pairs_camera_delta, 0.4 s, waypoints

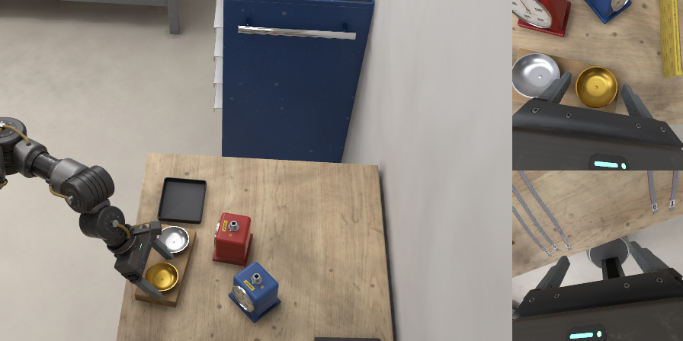R -263 543 1267, -4 62 78, -19 76 -62, 110. L -215 235 1659, 52 61 59, -19 76 -62, 91. Camera 1508, 4 -62 -78

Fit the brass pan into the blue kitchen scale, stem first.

R: position x=+0 y=+0 z=+0 | L: position x=+0 y=+6 z=+7 rotation rx=+0.0 ry=+0.0 rz=-0.1
